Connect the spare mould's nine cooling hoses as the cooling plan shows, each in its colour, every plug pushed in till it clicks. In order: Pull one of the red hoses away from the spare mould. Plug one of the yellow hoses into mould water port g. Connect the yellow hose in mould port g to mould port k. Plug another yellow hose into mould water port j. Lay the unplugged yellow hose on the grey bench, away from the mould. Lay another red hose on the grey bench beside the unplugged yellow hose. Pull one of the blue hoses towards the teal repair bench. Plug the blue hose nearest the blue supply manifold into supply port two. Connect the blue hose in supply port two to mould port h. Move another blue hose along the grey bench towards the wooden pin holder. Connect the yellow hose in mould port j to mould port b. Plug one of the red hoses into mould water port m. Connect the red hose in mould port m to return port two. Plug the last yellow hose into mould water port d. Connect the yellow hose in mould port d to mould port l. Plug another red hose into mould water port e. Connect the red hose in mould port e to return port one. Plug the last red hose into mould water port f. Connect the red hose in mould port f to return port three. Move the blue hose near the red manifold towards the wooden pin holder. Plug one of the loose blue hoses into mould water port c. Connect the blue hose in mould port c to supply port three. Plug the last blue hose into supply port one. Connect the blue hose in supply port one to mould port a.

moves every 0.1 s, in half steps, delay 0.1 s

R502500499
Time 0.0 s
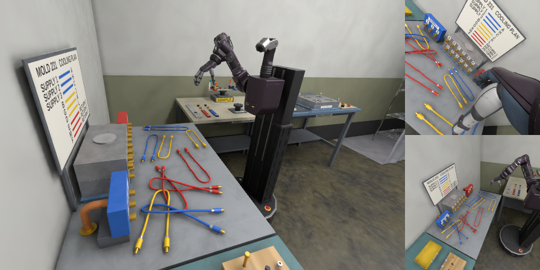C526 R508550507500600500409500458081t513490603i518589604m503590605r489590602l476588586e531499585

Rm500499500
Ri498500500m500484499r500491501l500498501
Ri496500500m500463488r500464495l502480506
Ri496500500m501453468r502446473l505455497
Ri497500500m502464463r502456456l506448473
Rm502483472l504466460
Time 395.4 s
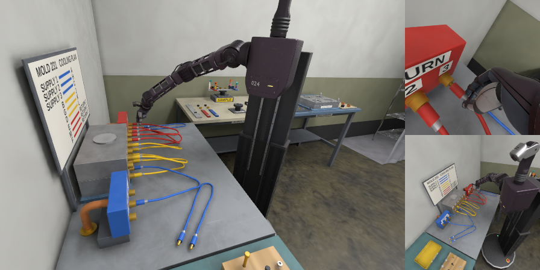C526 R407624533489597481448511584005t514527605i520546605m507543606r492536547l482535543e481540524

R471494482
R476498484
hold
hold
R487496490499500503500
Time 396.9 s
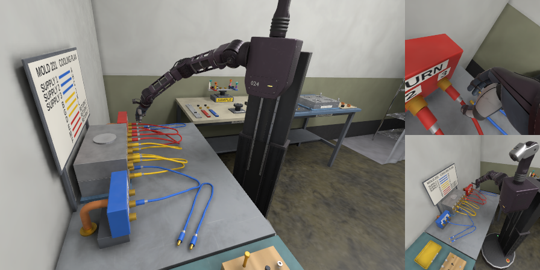C526 R407619534489598481447510584027t513519604i520559605m505559605r492534555l482532550e480533526

hold
hold
hold
hold
Re490492491
Re483482485
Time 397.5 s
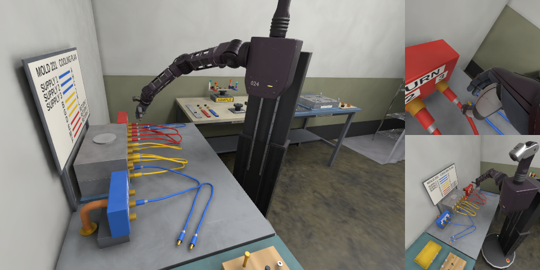C526 R407616534489598481447510584027t513520604i520558605m505559605r492534555l482532550e479530527

Re480480482
R503498497e482484482
Re487486484
hold
Re494496492
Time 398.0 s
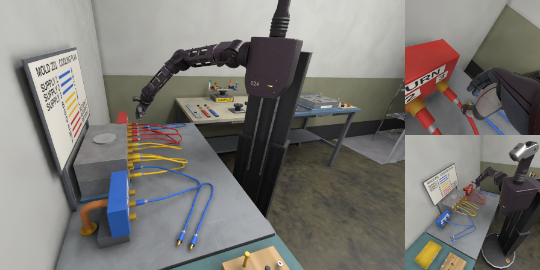C526 R407616534489598481447510584027t513520604i520558605m505559605r492534555l482532550e474524523

hold
Re494498492
hold
hold
R504498500e495500493
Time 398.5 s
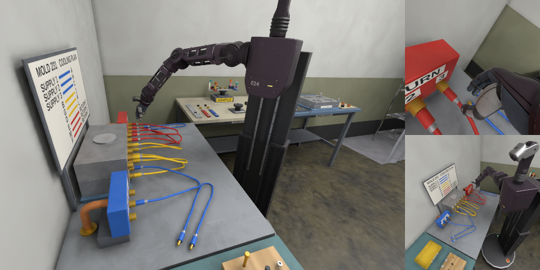C526 R407616534489598481447510584027t513520604i520558605m505559605r492534555l482532550e473523521

Re494496490
hold
hold
hold
hold
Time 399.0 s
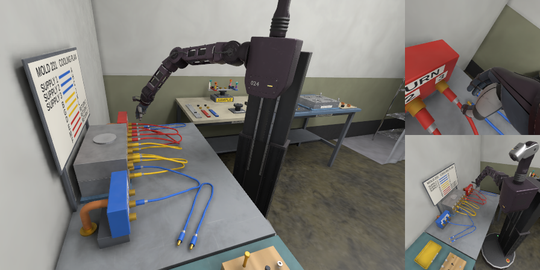C526 R407616534489598481447510584027t513520604i520558605m505559605r492534555l482532550e472522520

hold
Rt500500501i500501501
Rt500494502i499508502m500493496
Rt500484502i497519502m499482483
Rt500475500i496526499m499480469
Rt500476497i495522496m500487467
Ri495512496m501495476
Rm501499488
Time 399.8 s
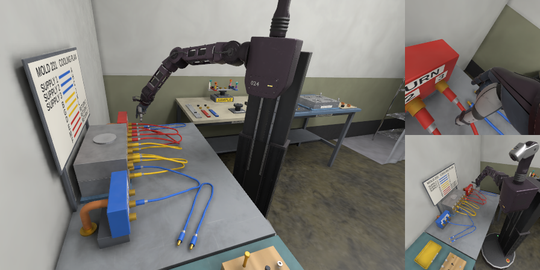C526 R407616534489598481447510584052t513497605i516584606m504538576r492534555l482532550e472522520

Rm501499495
Rm500500497
hold
Rm500500499
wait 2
R528502510502506499500t501508500i500493497
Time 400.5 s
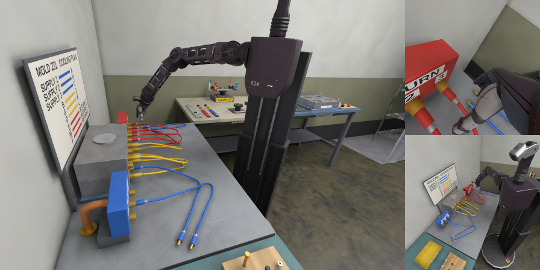C526 R407616534489598481447510584059t512490603i513585605m505537562r492534555l482532550e472522520

R555506523503512497500t500514496i500488491
R584504536505516496500t500516489i500488490
R603502544505520496500t500513488i501490488
R612500546507522495500t501511491i501490494
R613500548507522495500t501511496i501490497
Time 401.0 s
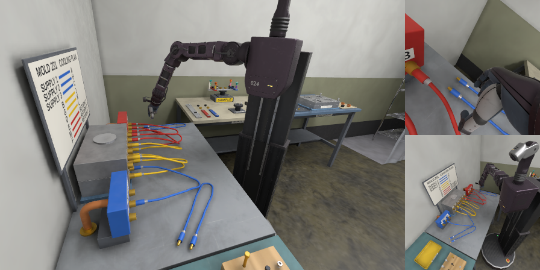C526 R426617543490598486459509591032t513508593i513569593m505537562r492534555l482532550e473514522

R613498548507522495500t501510498i501490499
R614498550506522493500t500505499i500494499
R611498549506524493500t500501500i501495500
R610500550506524493500t500502500i500499500
R606508547506522493500t500499500i501496499m500500499l501500499
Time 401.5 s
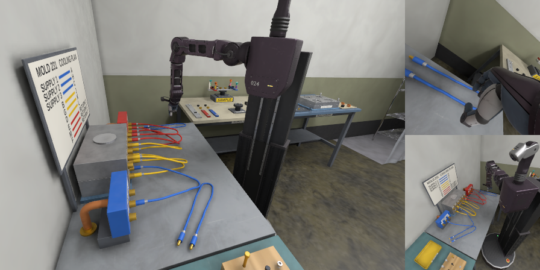C526 R456617556492599493479505598017t514518591i514558592m505537562r492534555l482532550e474508523

R598518542506520493500t500502500i500499500m500500501l501500500
R581536533507516495500t500502499i500497499m500499500
R560554525505512496500t501508497i501493497m500500498r500500498l500501499
R541556515503508497500t500502500i500499500m500500499r499500500l500501500
R525544509504506498500t500501501i499503501m500500501r500500501
